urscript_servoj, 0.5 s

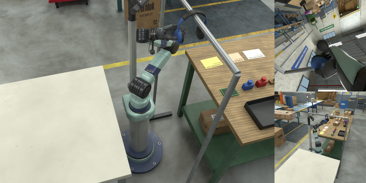R joints 53 -69 -7 119 -67 -96 26, 105 189 1432, 86 24 46, -24 97 -5, 28, tips 14 21 124, 20 64 125, 4 65 125, -13 67 122, -29 62 109. Camera 1057 -311 2244, -62 17 -77, 27 96 0
servoj([0.9229, -1.2127, -0.1202, 2.0805, -1.1679, -1.6704, 0.4570])
rq_move(181)
set_thumb([0.014, 0.021, 0.124])
set_index([0.020, 0.064, 0.125])
set_middle([0.004, 0.065, 0.125])
set_ring([-0.013, 0.067, 0.122])
set_little([-0.029, 0.062, 0.109])

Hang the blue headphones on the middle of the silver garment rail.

servoj([0.9240, -1.2150, -0.1210, 2.0845, -1.1671, -1.6679, 0.4585])
rq_move(161)
set_thumb([0.014, 0.016, 0.124])
set_index([0.020, 0.068, 0.125])
set_middle([0.004, 0.069, 0.125])
set_ring([-0.013, 0.072, 0.122])
set_little([-0.029, 0.066, 0.109])
